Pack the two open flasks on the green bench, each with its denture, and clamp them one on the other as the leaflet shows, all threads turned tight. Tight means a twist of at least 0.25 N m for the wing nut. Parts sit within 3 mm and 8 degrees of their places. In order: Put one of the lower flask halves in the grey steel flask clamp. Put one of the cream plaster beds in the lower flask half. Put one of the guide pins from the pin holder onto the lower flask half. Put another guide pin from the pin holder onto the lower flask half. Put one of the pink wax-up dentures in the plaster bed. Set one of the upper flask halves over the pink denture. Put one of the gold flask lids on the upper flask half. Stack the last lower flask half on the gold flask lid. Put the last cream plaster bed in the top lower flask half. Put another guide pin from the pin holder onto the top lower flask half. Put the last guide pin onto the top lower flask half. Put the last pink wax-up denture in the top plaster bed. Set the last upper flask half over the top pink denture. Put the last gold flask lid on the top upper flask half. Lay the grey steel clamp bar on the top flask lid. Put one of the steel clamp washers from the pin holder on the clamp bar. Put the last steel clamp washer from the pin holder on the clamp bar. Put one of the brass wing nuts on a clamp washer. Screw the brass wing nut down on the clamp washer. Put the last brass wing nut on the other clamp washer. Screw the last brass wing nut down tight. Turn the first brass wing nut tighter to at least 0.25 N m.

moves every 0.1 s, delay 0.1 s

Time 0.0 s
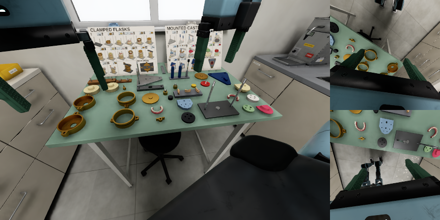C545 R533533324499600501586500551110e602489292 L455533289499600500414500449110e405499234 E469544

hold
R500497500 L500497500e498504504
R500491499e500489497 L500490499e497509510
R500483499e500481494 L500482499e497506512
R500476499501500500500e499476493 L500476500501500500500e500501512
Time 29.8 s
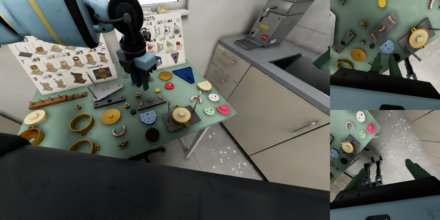C555 R587532293500600501599500486110e616484222 L471576329500600500585500447022e398519299 E508554

L448507510
L448507510
L448507510
L448507509
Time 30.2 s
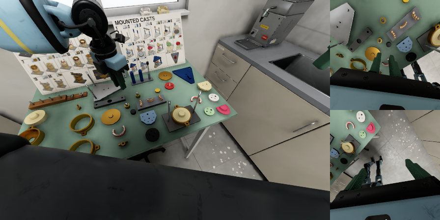C555 R587532293500600501599500486110e617485222 L451578332500600500585500447022e386524293 E508554

L449507509e474510478
L448507510e477507478
L448506510
L448506510500501501500
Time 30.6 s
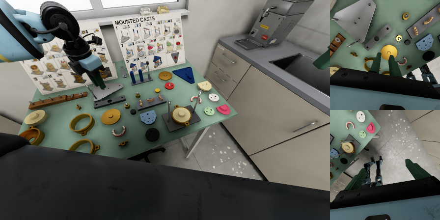C555 R587532293500600501599500486110e616484222 L426582337501600500585500447022e371530281 E508554

L448508509
L448507510
L448507510
L448507509
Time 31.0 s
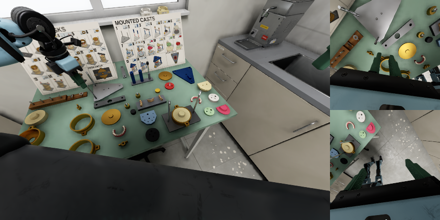C555 R587532293500600501599500486110e616485222 L403585341500600500584500446022e365534274 E508554

L448507509
L448507510e495502493
L449507510e498501497
L449506510e500502500
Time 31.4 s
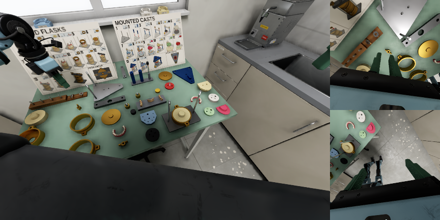C555 R587532293500600501599500486110e617485222 L380588345500600500584500446022e363536271 E508554

L453512509e501503501
L460521508
L472527505
L486527503
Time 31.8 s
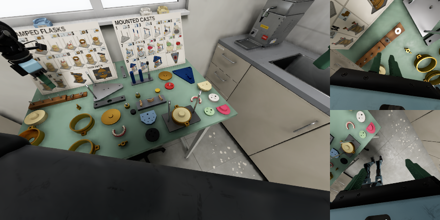C555 R587532293500600501599500486110e616484222 L361595349500600500584500447022e364538272 E508554

L496521501
L500511500
L501504500
hold
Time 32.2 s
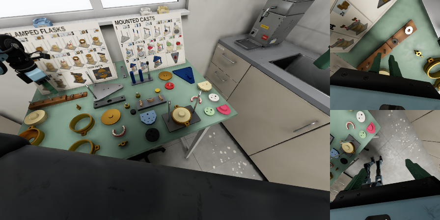C555 R587532293500600501599500486110e616484222 L359602349500600500584500446022e364540273 E508554

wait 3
L500500500
hold
hold
L499510500
L499519501500500499500
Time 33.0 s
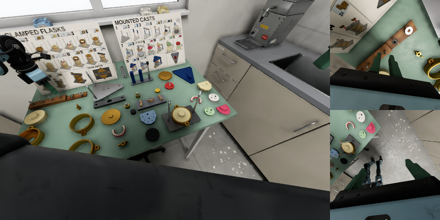C555 R587532293500600501599500486110e616484222 L359603349500600500584500446022e364540273 E508554

L499521501
L500518501
L500510500
L500503499
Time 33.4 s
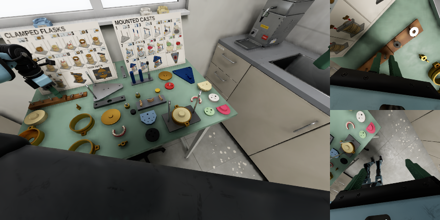C555 R587532293500600501599500486110e616484222 L358611349501600500584499447022e365543274 E508554

hold
L500500500500500500478
hold
hold
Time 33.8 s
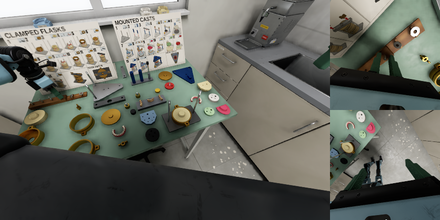C555 R587532293500600501599500486110e616484222 L358611349501600500584500447011e365543274 E508554

hold
hold
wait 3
L501484500
L503469500
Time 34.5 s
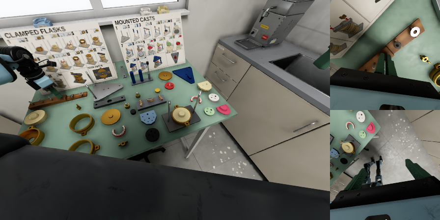C555 R587532293500600501599500486110e616484222 L358611349501600500584499446005e365542273 E508554

L514463498501498500500
L527466496500496500500
L538470496500494500500e499488498
L546475495499492500500
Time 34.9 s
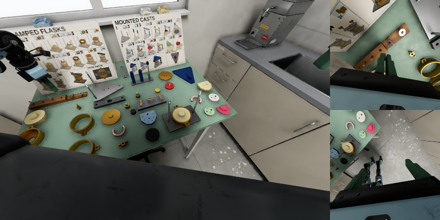C555 R587532293500600501599500486110e616484222 L367595348501600501587500450005e363538271 E508554

L549476495500491500500
L549478494500491500500
L549477494500491499500
L549479495499491499500e508489511
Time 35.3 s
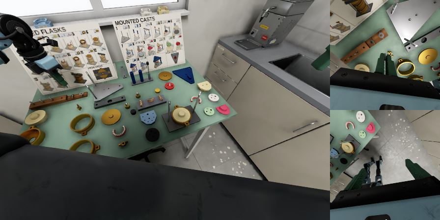C555 R587533293500600501599500486110e616485222 L388585346500600502592501462005e365535273 E508554

L550487495499491500500e510489513
Re500500500 L552495494500491500500e512490514
L553501494500491499500e514494517
L554503494500490499500e517493519
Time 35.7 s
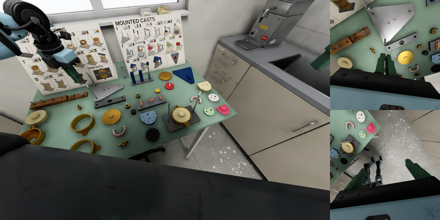C555 R587533293500600501599500486110e616485223 L410581344500600501597501475005e370530279 E508554

L554504494500490499500
L554504494500490500500
L554505494500490500500
L554505494500490499500
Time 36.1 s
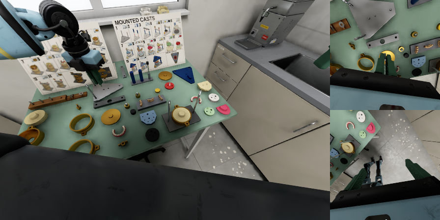C555 R587532293500600501599500486110e616484222 L431582341500600501599500488005e377528286 E508554

L554505494500491499500e530493523
L554504494500491499500e534492523
L554504494500490500500e537492522
L554505493500490500500e539494520
